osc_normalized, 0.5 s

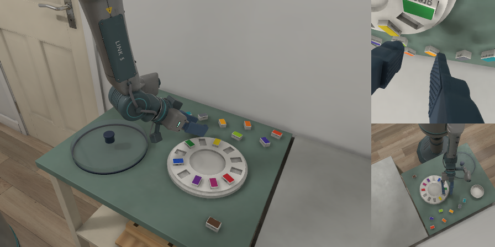R 521 -436 849, 57 -57 -59, 71 71 0, 36. Base. Camera -128 -485 1336, 79 9 -60, 14 -99 4

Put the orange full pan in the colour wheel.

[-0.008, 0.007, 0.008, 0.004, -0.011, 0.000, 0.21, 0.140, -0.055, 0.000]
